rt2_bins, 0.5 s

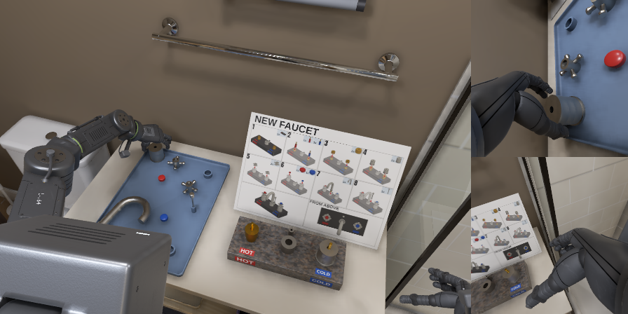R 487 -275 262, 16 74 -66, 92 -36 -18, 81, tips 13 -10 103, 18 89 104, 3 90 105, -11 90 102, -24 88 86. L 619 537 53, 23 28 -93, -77 63 0, 60, tips 13 -4 106, 20 -77 106, 5 -76 105, -8 -34 55, -18 -33 49. Base. Camera 69 -142 885, 58 38 -72, 56 -83 1

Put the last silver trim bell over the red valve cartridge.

0 128 128 128 128 128 128 0 128 128 128 128 128 128 128 128 128 128 128 128 128 128 128 128 128 126 128 128 128 86 128 124 128 128 130 129 128 129 128 127 128 127 128 127 128 128 128 128
